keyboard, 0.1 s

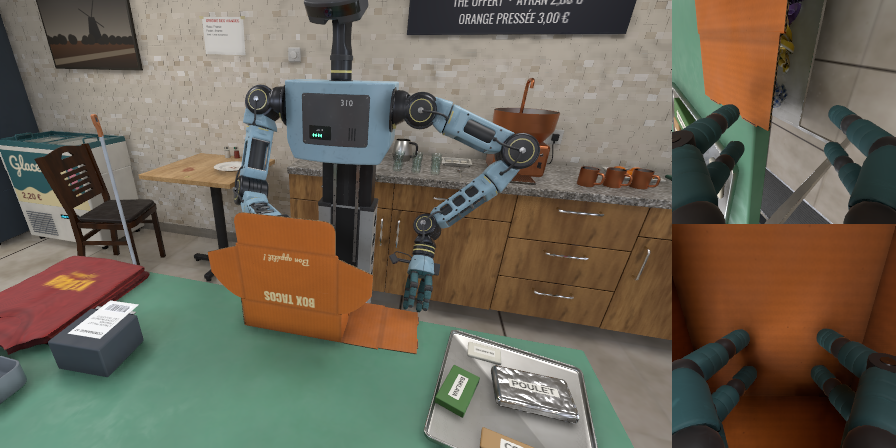R -136 567 729, 0 100 0, -20 0 -98, 55, tips 18 -36 131, 19 35 131, -19 33 131, -19 -33 131. L 223 576 752, -21 75 -63, 7 65 76, 74, tips 19 45 131, 19 -45 131, -19 -45 131, -19 46 131. Base. Camera 1364, 1 41 91, 100 -2 0

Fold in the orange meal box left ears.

R> z4 L> d3 f8 w6 k7
